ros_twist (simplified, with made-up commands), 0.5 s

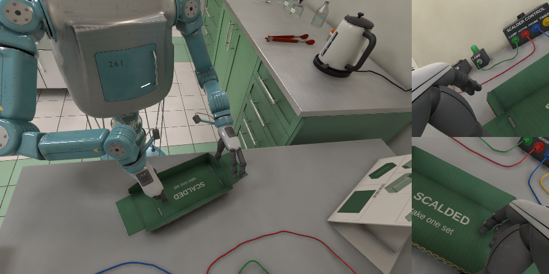R 483 -66 27, -23 33 -92, 96 -6 -26, 46, tips 15 6 121, 17 88 125, 6 44 73. L 539 158 54, 39 -22 -89, -91 3 -41, 96, tips 15 11 123, 21 -101 126, 5 -105 125. Base. Camera 824 -227 695, -50 46 -74, 55 82 14

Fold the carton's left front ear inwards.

right_twist: {linear: {x: 0.000, y: 0.000, z: 0.000}, angular: {x: 0.00, y: 0.00, z: 0.00}}
right_gripper: {position: 0.045}
right_thumb: {thumb_x: 0.000, thumb_y: 0.000, thumb_z: 0.000}
right_index: {index_x: 0.000, index_y: 0.000, index_z: 0.000}
right_middle: {middle_x: 0.000, middle_y: 0.000, middle_z: 0.000}
left_twist: {linear: {x: -0.031, y: -0.101, z: -0.004}, angular: {x: 0.00, y: 0.00, z: 0.00}}
left_gripper: {position: 0.096}
left_thumb: {thumb_x: 0.000, thumb_y: 0.002, thumb_z: -0.002}
left_index: {index_x: 0.000, index_y: 0.000, index_z: 0.000}
left_middle: {middle_x: 0.000, middle_y: 0.000, middle_z: 0.000}
cmd_vel: {linear: {x: 0.000, y: 0.000}, angular: {z: 0.000}}
